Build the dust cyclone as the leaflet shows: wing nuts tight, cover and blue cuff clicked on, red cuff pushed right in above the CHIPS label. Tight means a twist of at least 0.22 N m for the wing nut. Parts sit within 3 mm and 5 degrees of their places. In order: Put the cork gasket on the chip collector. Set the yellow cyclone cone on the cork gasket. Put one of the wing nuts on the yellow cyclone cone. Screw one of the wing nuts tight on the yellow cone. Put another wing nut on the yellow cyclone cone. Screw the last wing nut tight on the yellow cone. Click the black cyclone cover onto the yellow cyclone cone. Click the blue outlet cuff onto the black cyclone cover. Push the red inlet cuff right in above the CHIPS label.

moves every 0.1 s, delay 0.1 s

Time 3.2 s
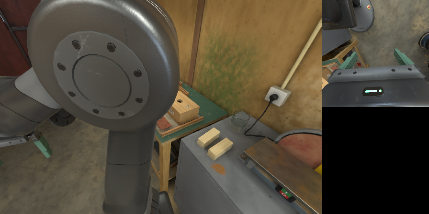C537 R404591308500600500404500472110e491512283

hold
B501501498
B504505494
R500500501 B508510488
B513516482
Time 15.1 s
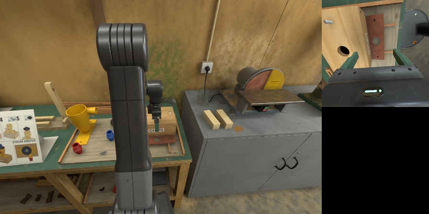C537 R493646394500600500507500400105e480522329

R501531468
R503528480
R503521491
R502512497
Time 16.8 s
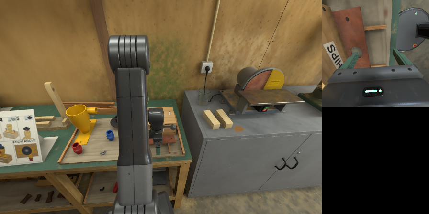C537 R494675381501600499508499400105e479533348

hold
hold
hold
R500499499501500501460
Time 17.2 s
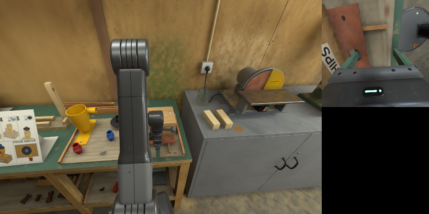C537 R494677381501600500508500400105e479533349

R500500499501500501460
R500500499500500500460
R500499499
R500499499500500500460
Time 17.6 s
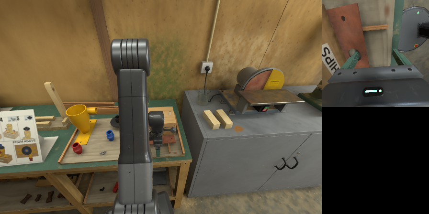C537 R494677381500600500508500400080e479533349

R500499499500500500460
R500500499500500500460
R500499499500500500460
R500499499500500500460
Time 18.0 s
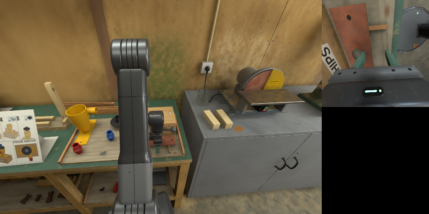C537 R494677381500600500508500400046e479533349

R500499499500500500475
hold
hold
hold
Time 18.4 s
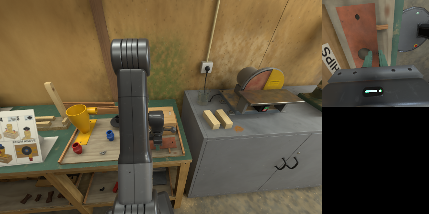C537 R494677381500600500508500400017e480533349

hold
R500500498
R500500497
R500500496
R500500495
